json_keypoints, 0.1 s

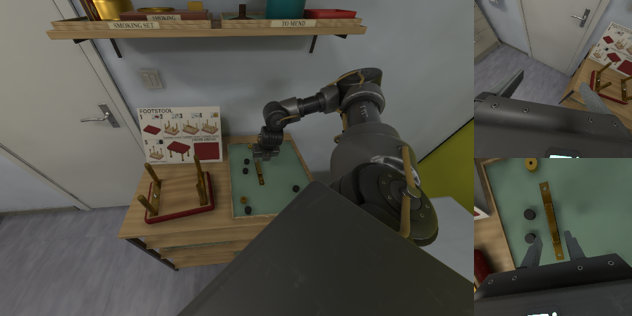R 432 -489 932, 27 -20 -94, -59 -81 0, 44. L 473 393 1266, 79 -17 -59, -27 -96 -9, 110. Base. Head -41 46. Camera 111 -52 1488, 52 -45 -72, -66 -76 0
{"right": {"points": [399.2, -465.2, 1044.7, 450.6, -463.4, 931.7, 413.0, -515.2, 931.9]}, "left": {"points": [377.6, 413.4, 1336.1, 455.1, 331.0, 1259.8, 490.1, 455.6, 1271.5]}, "base": [0.0, 0.0, 0.000], "head": [-0.715, 0.804]}

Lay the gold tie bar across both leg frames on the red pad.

{"right": {"points": [406.8, -470.0, 1021.3, 458.3, -468.1, 908.3, 420.7, -519.9, 908.4]}, "left": {"points": [377.8, 413.2, 1336.1, 455.3, 330.8, 1259.8, 490.4, 455.4, 1271.5]}, "base": [-0.1, 0.0, 0.000], "head": [-0.713, 0.804]}
